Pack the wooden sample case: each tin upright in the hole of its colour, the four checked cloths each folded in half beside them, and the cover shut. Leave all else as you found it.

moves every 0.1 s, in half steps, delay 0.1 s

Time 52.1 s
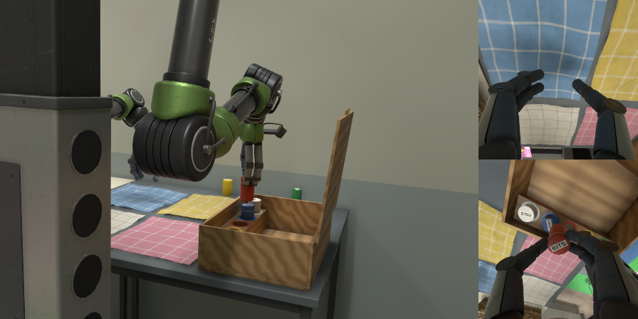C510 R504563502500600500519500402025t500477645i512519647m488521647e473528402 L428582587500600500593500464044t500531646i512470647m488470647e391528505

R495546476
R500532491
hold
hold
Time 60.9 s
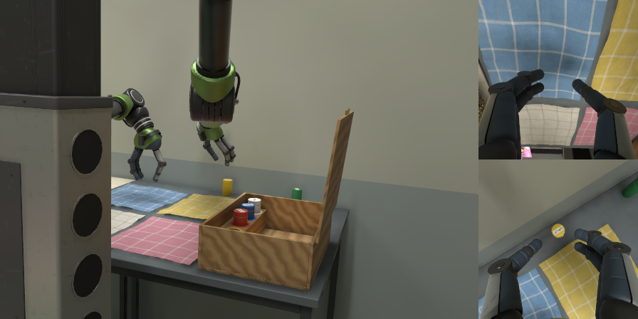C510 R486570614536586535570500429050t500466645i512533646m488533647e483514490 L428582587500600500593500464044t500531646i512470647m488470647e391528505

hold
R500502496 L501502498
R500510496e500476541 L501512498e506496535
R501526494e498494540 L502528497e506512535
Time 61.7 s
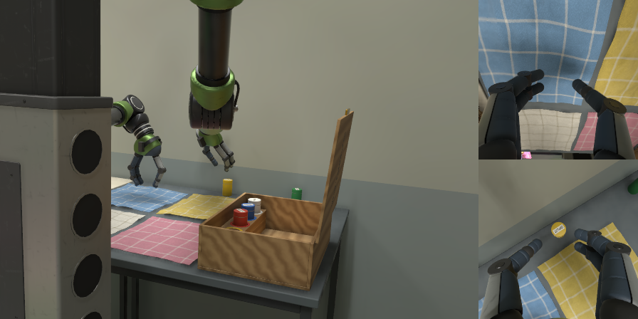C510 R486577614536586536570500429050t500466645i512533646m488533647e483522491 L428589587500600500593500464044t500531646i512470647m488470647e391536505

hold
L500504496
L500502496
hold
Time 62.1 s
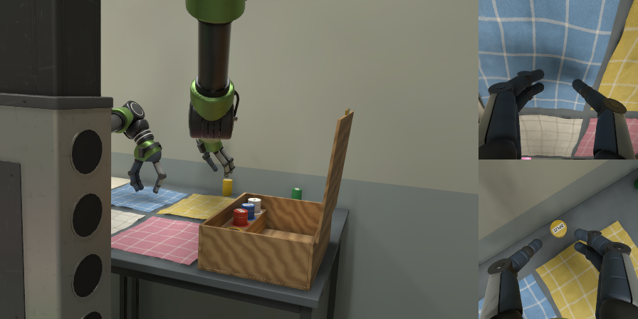C510 R486580614536586536570500429050t500466645i512533646m488533647e483524491 L428592587500600500593500464044t500531646i512470647m488470647e391538505

hold
hold
R505506498
R508514502
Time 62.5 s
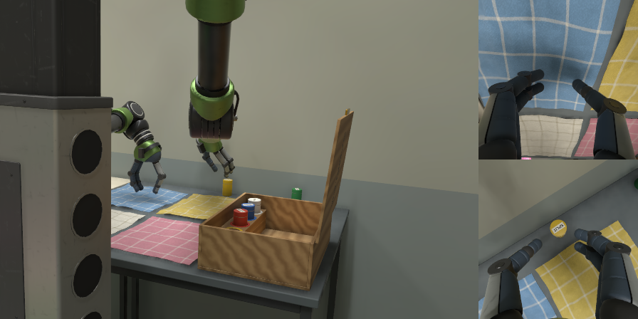C510 R486580614536586536570500429050t500466645i512533646m488533647e483524491 L428592587500600500593500464044t500531646i512470647m488470647e391538505

R514526508503498499500
R517532514
R519530520504498500500
R518524521
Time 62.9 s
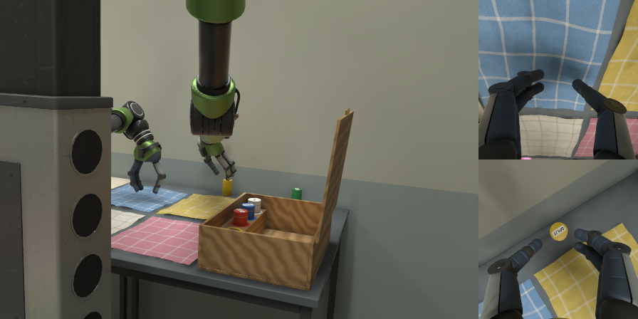C510 R488585616536586536571500429050t500466645i512533646m488533647e484521495 L428592587500600500593500464044t500531646i512470647m488470647e391538505

R514514519506498501500
R512502511
R508488507
hold
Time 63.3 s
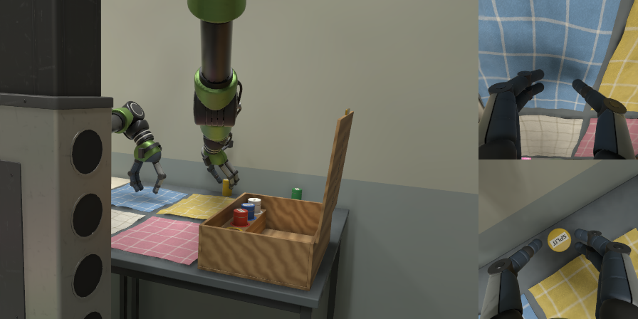C510 R490592619536586536571499430050t500466645i512533646m488533647e485516499 L428592587500600500593500464044t500531646i512470647m488470647e391538505

hold
hold
hold
R497464501t500504500i500496500m500495500
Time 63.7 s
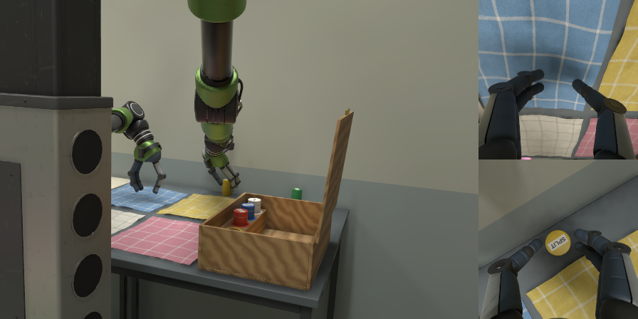C510 R491593619536586536571500430050t500466645i512533646m488533647e485516500 L428592587500600500593500464044t500531646i512470647m488470647e391538505

Rt500505500i500495500
Rt500505500i500495500m500495500
Rt500505500i500495500m500495500
Rt500505500i500495500m500494500
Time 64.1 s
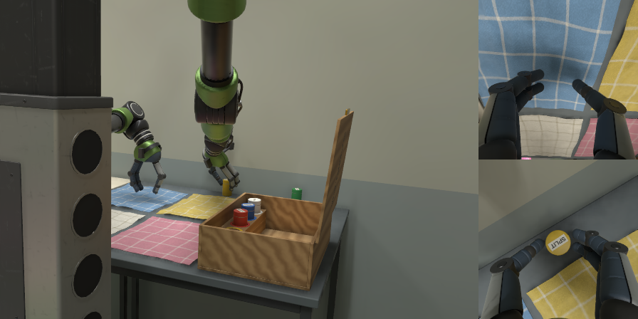C510 R491593619536586536571500430040t500471646i512528646m488528647e485516500 L428592587500600500593500464044t500531646i512470647m488470647e391538505

Rt500505500i500495500m500495500
Rt500505500i500495500m500495500
R499466502t500505500i500495500m500495500
Rt500501500i500495500m500499500
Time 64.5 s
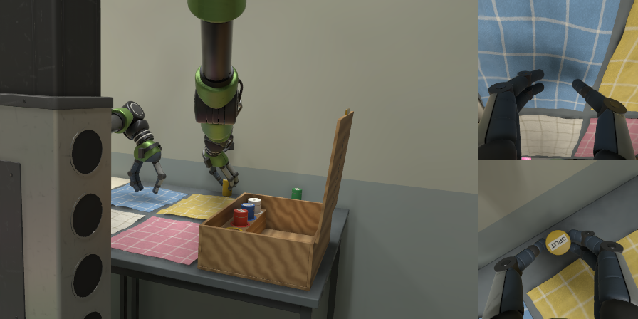C510 R491593619536586536571500430030t500476646i512523647m488523647e485516500 L428592587500600500593500464044t500531646i512470647m488470647e391538505

R499466502t500503499i500499499m500497499
Rt500507498i500496499m500494498
Rt500512496i500494498m500492497
R497466501i500492498m500491497
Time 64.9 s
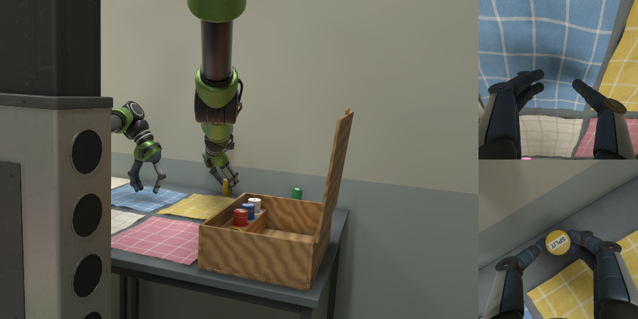C510 R491592619536586536571500430028t500477646i512522647m488522647e485516500 L428592587500600500593500464044t500531646i512470647m488470647e391538505

Rt500511496
R497466501i500491497m500490497
Rt500510497
hold
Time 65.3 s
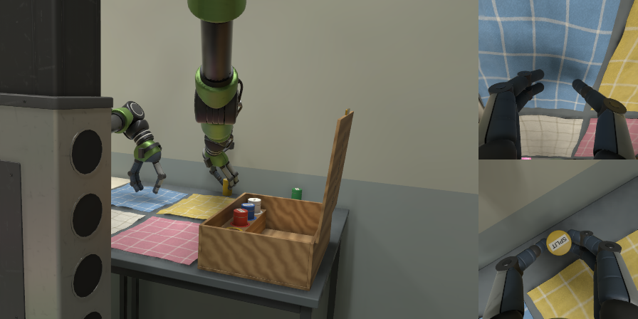C510 R491592619536586536571500430027t500478645i512522646m488522647e485516500 L428592587500600500593500464044t500531646i512470647m488470647e391538505

hold
hold
R498466503
R497462505
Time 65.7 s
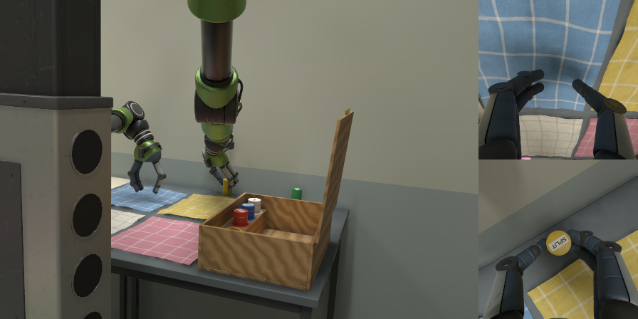C510 R491592619536586536571500430027t500478645i512521646m488522647e485516500 L428592587500600500593500464044t500531646i512470647m488470647e391538505

R496458507
R496456507509500500500
hold
hold
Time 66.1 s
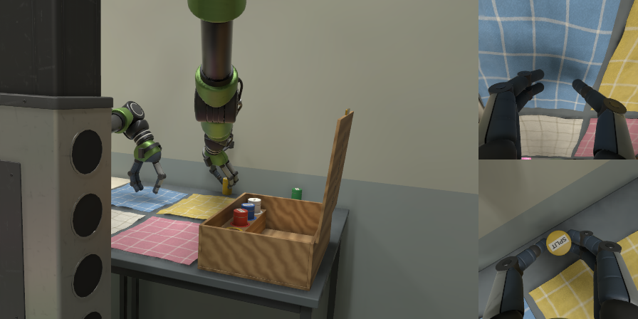C510 R491591620536586536571500430027t500478645i512521646m488522647e485515500 L428592587500600500593500464044t500531646i512470647m488470647e391538505

hold
R493438508513498501500
R491454483506500501500
R492468457502498501500
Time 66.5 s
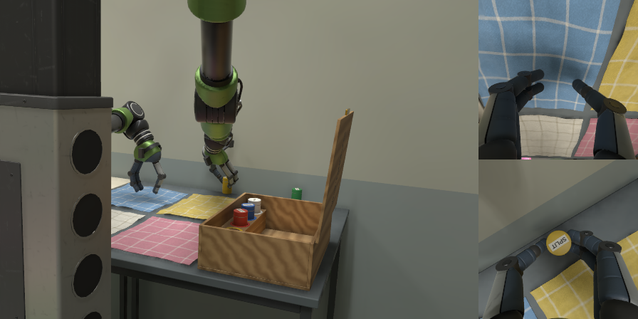C510 R490589620536585537571501430027t500478645i512521646m488522647e485518498 L428592587500600500593500464044t500531646i512470647m488470647e391538505

R499478431500496500500
R504472418503492499500
R513476407503490499500
R516492397500488500500
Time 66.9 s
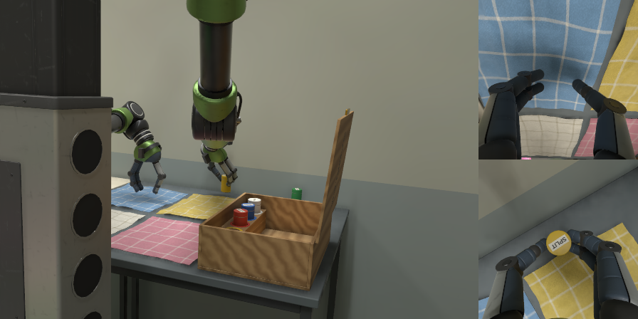C510 R490586610535585539573501432027t500478645i512521646m488522647e485529483 L428592587500600500593500464044t500531646i512470647m488470647e391538505

R519502392498488499500
R519502392500488500500
R519502392500488500500
R521500393500486500500
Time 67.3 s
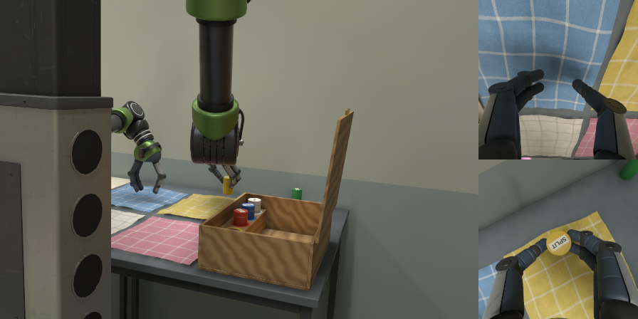C510 R493585592532585541578501437027t500478645i512521646m488522647e487538465 L428592587500600500593500464044t500531646i512470647m488470647e391538505

R520500394500486500500
R520500394500488500500
R518502393500488500500
R519502401498488499500
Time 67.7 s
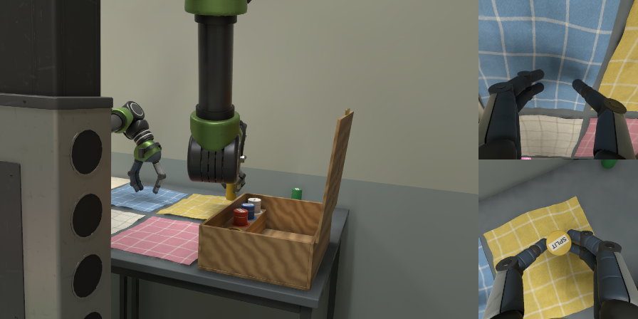C510 R496585575529585543582501443027t500478645i512521646m488522647e488543448 L428592587500600500593500464044t500531646i512470647m488470647e391538505

R514502416498490499500
R511500440500494500500
R506500464500496500500
hold
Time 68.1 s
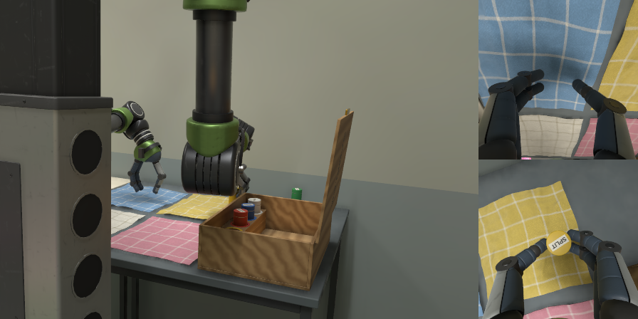C510 R498585562527585545585501448027t500478645i512521646m488522647e487544438 L428592587500600500593500464044t500531646i512470647m488470647e391538505

hold
R502502497
hold
hold
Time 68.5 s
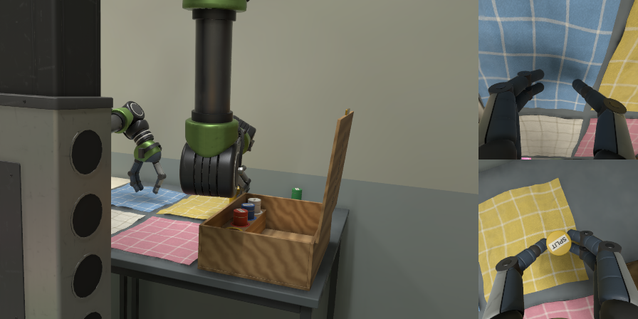C510 R498585561526585545586500448027t500478645i512521646m488522647e487544438 L428592587500600500593500464044t500531646i512470647m488470647e391538505

hold
R502502497
R503506495
R501508494
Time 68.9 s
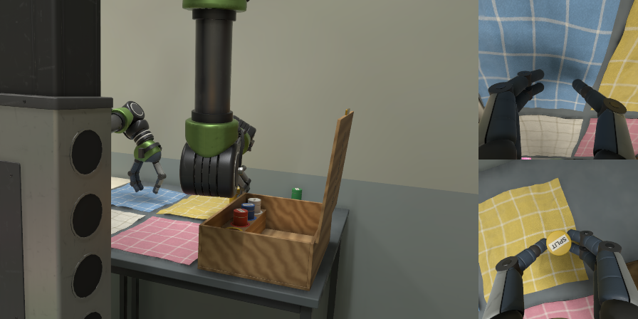C510 R498585561526585545586500448027t500478645i512521646m488522647e487544438 L428592587500600500593500464044t500531646i512470647m488470647e391538505

R501508494
hold
hold
hold
